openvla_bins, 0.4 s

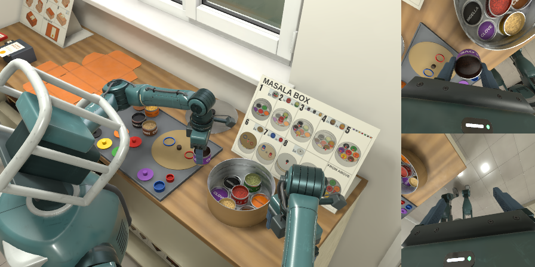R 184 239 830, 0 73 69, 43 62 -66, 110. L 3 63 1231, 0 72 69, -21 67 -71, 55. Base. Camera 1035, 0 -73 -69

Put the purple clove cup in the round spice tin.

128 128 128 128 128 128 255 166 161 103 128 128 128 114 128 128 128
